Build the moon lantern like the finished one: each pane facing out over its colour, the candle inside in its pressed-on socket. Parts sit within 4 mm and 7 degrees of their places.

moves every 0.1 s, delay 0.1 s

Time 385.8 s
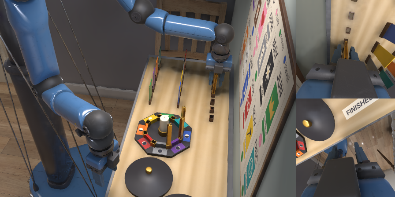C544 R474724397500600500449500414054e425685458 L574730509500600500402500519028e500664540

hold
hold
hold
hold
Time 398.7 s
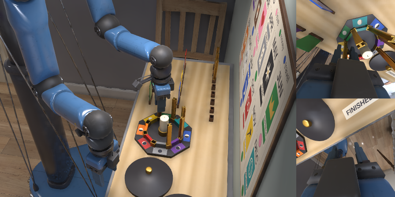C544 R474724397500600500449500414054e425685458 L517727474500600501520501402028e467678536

hold
hold
hold
hold
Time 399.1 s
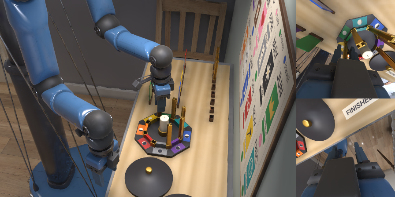C544 R474724397500600500449500414054e425685458 L517727474500600501520501402028e467678536

hold
hold
hold
hold
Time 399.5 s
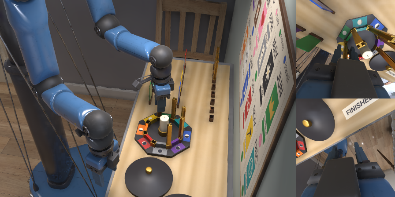C544 R474724397500600500449500414054e425685458 L517727474500600501520501402028e467678536

hold
L500479500
L502458501499500499500
L512452504496498496500
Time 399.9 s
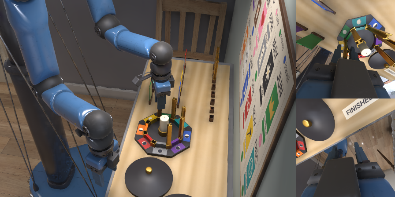C544 R474724397500600500449500414054e425685458 L517721474500600500520500402028e468678535

L525458509493494494500
L538475519496486497500
L546494529500479501500
L547502535501475503500
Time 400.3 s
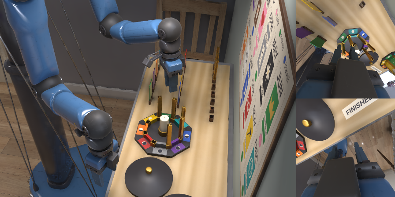C544 R474723397500600500449500414054e425685458 L530706480506600495535493406028e472677536

L543503538502473503500
L539502539502472503500
L537501540502471503500
L536501542502471502500
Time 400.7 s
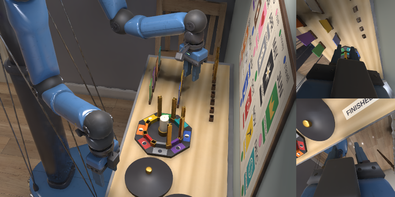C544 R474724397500600500449500414054e425685458 L549708497502600498570498428028e482674538

L536502542501472501500
L536502543500473501500
L537502544500474500500
L537502544501480499500
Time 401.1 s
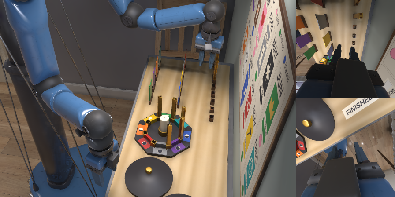C544 R474724397500600500449500414054e425685458 L565709516499600500593500464028e491671543

L533504542501487500500
L523510531500493500500
L513515517
L505511506
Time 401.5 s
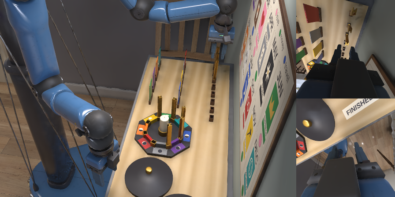C544 R474723397500600500449500414054e425685458 L577712531499600500598501482028e500666549

L501503501
hold
hold
hold
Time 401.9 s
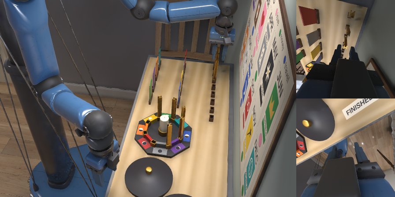C544 R474724397500600500449500414054e425685458 L578714532500600500598500481028e501666549

hold
L500515501
L500530501500500499500
L499533501
L499528501
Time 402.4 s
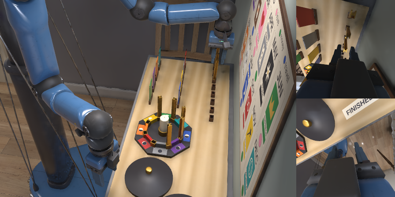C544 R474724397500600500449500414054e425685458 L578721532500600500598500481028e500666550

L500519500
L500510500500500500472
hold
hold
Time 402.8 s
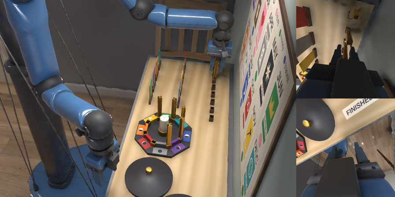C544 R474724397500600500449500414054e425685458 L578730532500600500598500481028e500666550

hold
hold
hold
L500496500
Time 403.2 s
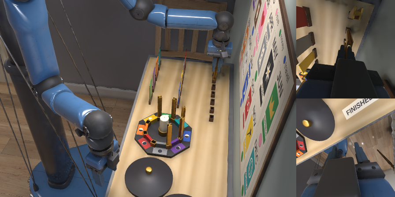C544 R474724397500600500449500414054e425685458 L578730532500600500598500481010e500666550

L500479500
L498460498500501500500
L494448492500504500500
L489445486500509499500
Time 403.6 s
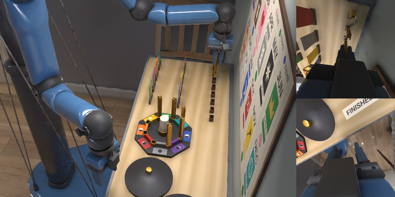C544 R474724397500600500449500414054e425685458 L577718532500600500598500480010e499667550

L482452475499514496500
L476465464498519493500
L472478458499524492500
L469488456499527493500
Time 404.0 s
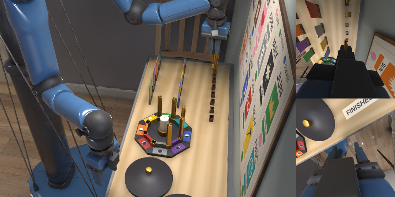C544 R474724397500600500449500414054e425685458 L567699517510599497587490452010e492671545

L468493456499529494500
L469494456500529495500
L469495456501529496500
L468496456501529496500
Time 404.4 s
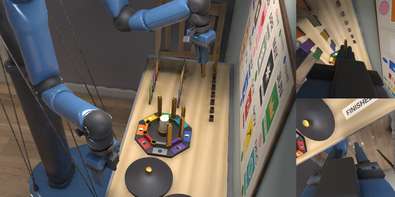C544 R474723397500600500449500414054e425685458 L555696500515598492562484423010e485674541

L468497456501528497500
L467498456502528498500
L467499456502529499500
L467499456502529499500
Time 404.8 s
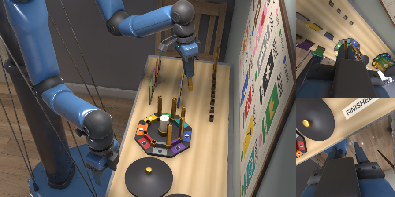C544 R474724397500600500449500414054e425685458 L541695480515598488522485404010e479675535

L467500457503528500500
L467501457504528500500
L467503457505528501500
L466506458506527502500
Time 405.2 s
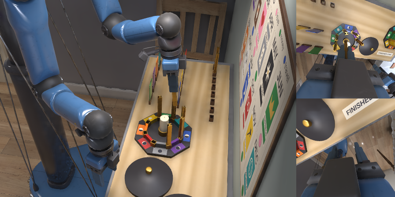C544 R474723397500600500449500414054e425685458 L526696461510599488479490403010e475672526

L468516461508523505500
L471528466510518506500
L480540476507513504500
L489546486503508502500
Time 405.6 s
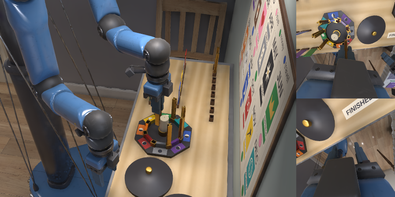C544 R474724397500600500449500414054e425685458 L513705445501600499449500414010e474666514

L495540495500503501500
L499528500
L501515502
L501504501
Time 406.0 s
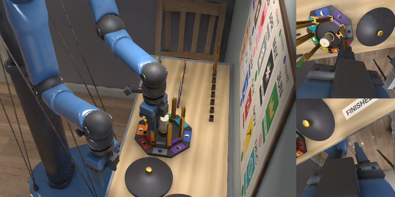C544 R474723397500600500449500414054e425685458 L511721443500600500445500416010e473666513

hold
hold
hold
hold
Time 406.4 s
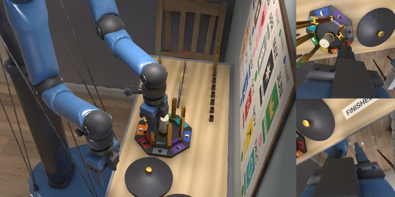C544 R474724397500600500449500414054e425685458 L511721443500600500445500416010e473666513

hold
hold
L500501500500501500500
L500502499
L500504499
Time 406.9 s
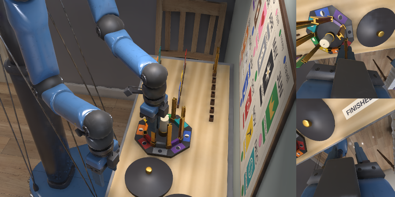C544 R474723397500600500449500414054e425685458 L511721443500600500445500417010e473666513

L500505500
L500505501
L500507501
L500507500
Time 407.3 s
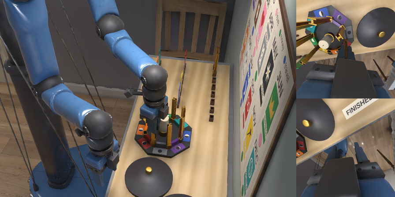C544 R474723397500600500449500414054e425685458 L511723443500600500445500417010e473666513

L500505500
L500504500
L499505500
L499505500500500500518
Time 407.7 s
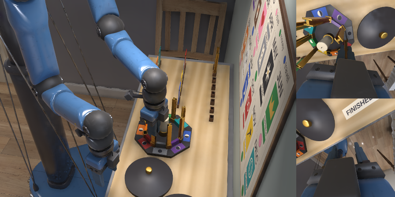C544 R474724397500600500449500414054e425685458 L511726443500600500445500417010e473666513

L500502500
L500500500
hold
hold
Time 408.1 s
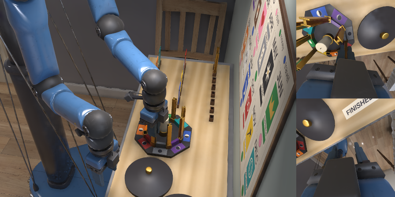C544 R474723397500600500449500414054e425685458 L511727443500600500445500417010e473666513

hold
hold
hold
hold
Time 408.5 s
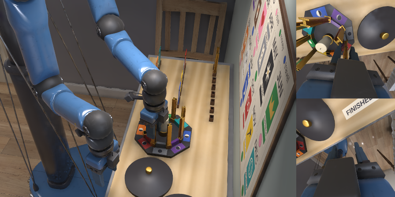C544 R474724397500600500449500414054e425685458 L511727443500600500445500417028e473666513

hold
hold
hold
hold
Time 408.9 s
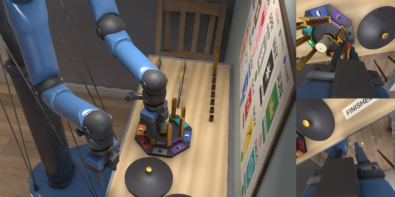C544 R474724397500600500449500414054e425685458 L511727443500600500445500417028e473666513

hold
hold
hold
L500479500
L500458501
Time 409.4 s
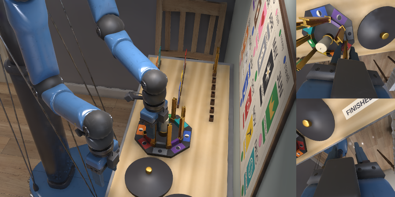C544 R474724397500600500449500414054e425685458 L511727443500600500445500417028e473666513

L503445503499501500500
L508444507499503500500
L522457518499506498500
L535475529498510497500
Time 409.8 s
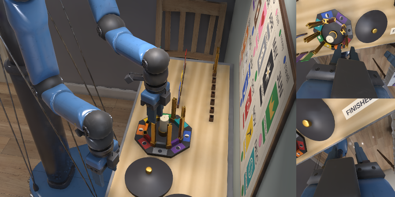C544 R474724397500600500449500414054e425685458 L512706444500600499443499418028e474665513

L541491539498514498500
L542501544499517498500
L540506547501519498500
L537506549502520498500
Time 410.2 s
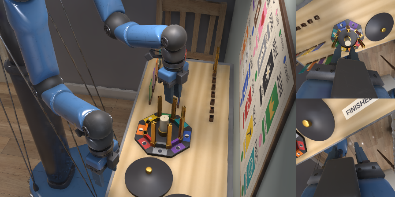C544 R474724397500600500449500414054e425685458 L529700459503600495428499431028e480668521

L534506550502521499500
L533506550502521499500
L532506550502520499500
L531506551502520499500
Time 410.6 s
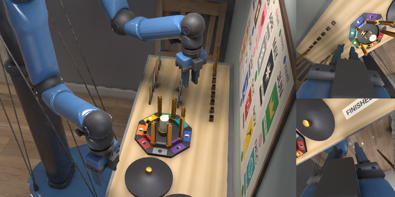C544 R474724397500600500449500414054e425685458 L547703484504600496408502460028e485671533

L530505552503521500500
L529505553503521502500
L529506553503520502500
L529506553502520501500
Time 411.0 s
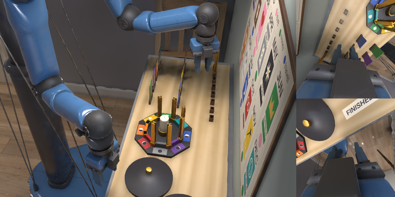C544 R474723397500600500449500414054e425685458 L560705507501600499400501490028e491670542

L529505553501518501500
L529505554501515500500
L529506552501510499500
L526508548500506500500
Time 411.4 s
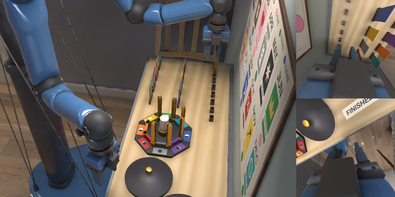C544 R474724397500600500449500414054e425685458 L572708528500600500401500513028e497668548

L519512533500503500500
L510516518
L504511507
hold
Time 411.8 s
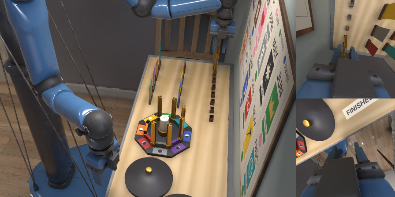C544 R474723398500600500449500414054e425685458 L580713543499600500402500519028e502666554

hold
hold
L499515500
L499530500
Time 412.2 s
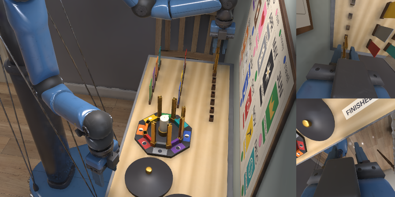C544 R474724397500600500449500414054e425685458 L580714543500600500402500519028e502666554

L499534500
L500528500500500499500
L500519500
L500510500500500499472
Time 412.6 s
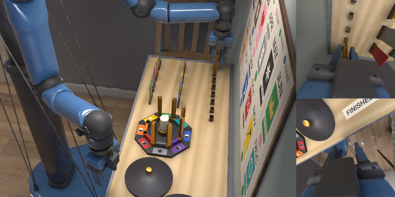C544 R474723397500600500449500414054e425685458 L580727543500600500402500519028e501666554

hold
hold
hold
hold
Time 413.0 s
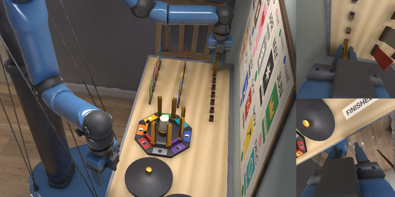C544 R474724397500600500449500414054e425685458 L580730543501600500402501519012e501667554

hold
L500497500
L500480499500500500500
L498461498500499500500
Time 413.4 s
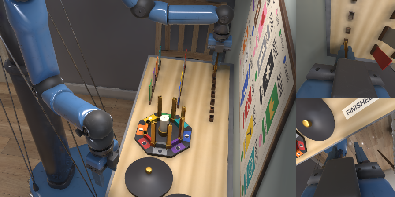C544 R474724397500600500449500414054e425685458 L580728543500600500402500519010e500667554

L493448492500495500500
L486446486500489499500
L480454478498482496500
L474466471496476493500
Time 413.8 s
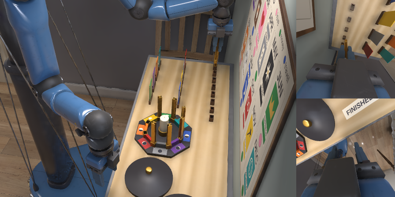C544 R474723397500600500449500414054e425685458 L576707539503600500400503507010e499668553

L471479468495472492500
L471488467493470493500
L471493468492469495500
L472494468491468497500
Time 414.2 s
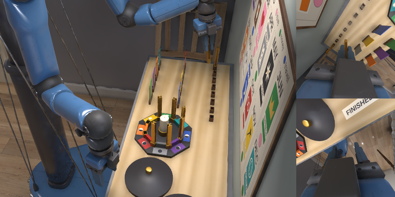C544 R474724397500600500449500414054e425685458 L564698525516599495407513464010e487674550

L472495468490468498500
L471495468490468499500
L470495469489468501500
L470494469488468502500
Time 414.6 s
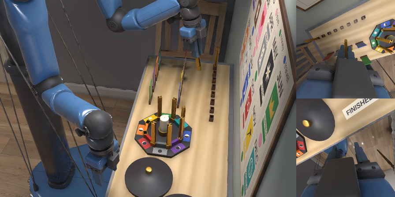C544 R474724397500600500449500414054e425685458 L551696511522597490436507424010e477678548

L471494468488469503500
L471494468488469504500
L471495468488469505500
L470495468488469506500
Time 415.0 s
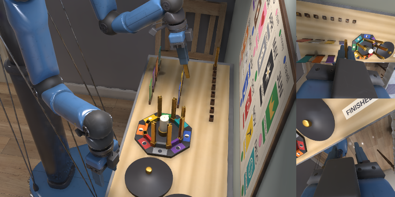C544 R474723397500600500449500414054e425685458 L538694497524596484478489403010e470680546

L470494468487469507500
L470494469487469507500
L470495469488469508500
L470497469489470510500
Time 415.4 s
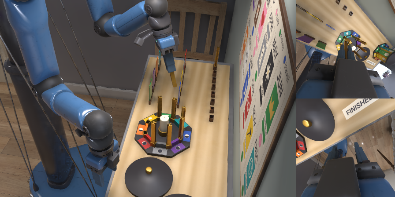C544 R474724397500600500449500414054e425685458 L525691483523595478526472408010e465681544

L470504469492470512500
L470514470496471513500
L473529475502474514500
L478542482507478514500
